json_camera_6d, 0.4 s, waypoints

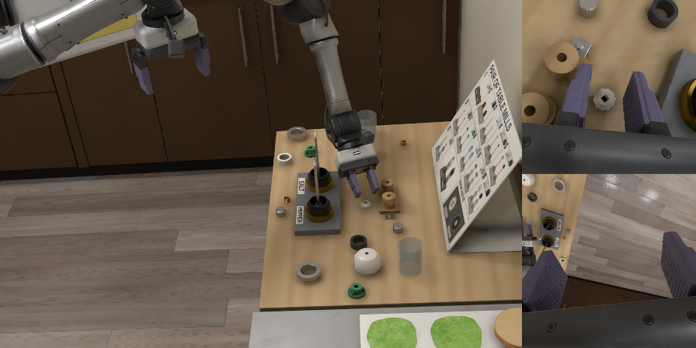R -147 -169 1436, 11 81 57, -89 34 -31, 94. L 256 37 2062, 27 90 -33, -96 24 -15, 34. Base. Camera 2127, -11 -81 -57
{"right": {"position": [-0.147, -0.169, 1.436], "rotation": [0.445, 0.472, -0.761, -0.889, 0.338, -0.310], "gripper": 0.094}, "left": {"position": [0.256, 0.037, 2.062], "rotation": [0.057, -0.361, -0.931, -0.960, 0.236, -0.151], "gripper": 0.034}, "base": [0.000, 0.000, 0.000]}

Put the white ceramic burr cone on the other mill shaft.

{"right": {"position": [-0.147, -0.169, 1.435], "rotation": [0.445, 0.472, -0.761, -0.889, 0.337, -0.310], "gripper": 0.094}, "left": {"position": [0.258, 0.062, 2.078], "rotation": [0.019, -0.354, -0.935, -0.975, 0.201, -0.097], "gripper": 0.034}, "base": [0.000, 0.000, 0.000]}
